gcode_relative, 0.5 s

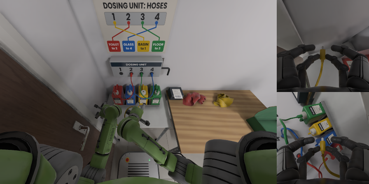R 402 -1 285, 73 -16 -67, -55 45 -71, 37, tips 18 -27 131, 18 27 131, -18 14 144, -18 -15 145. L 444 296 170, 39 60 -70, 91 -38 18, 37, tips 18 26 131, 18 -26 131, -18 -15 145, -18 14 145. Base. Head 0 52. Camera 106 1 844, 62 0 -79, 0 -100 0

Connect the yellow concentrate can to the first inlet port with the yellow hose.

T1 G91 G1 X18.9 Y34.6 Z106.4 A14.9 B-9.8 C-2.9 S37.1
T2 G91 G1 X27.7 Y0.2 Z74.8 A-8.4 B-3.4 C-3.4 S36.5
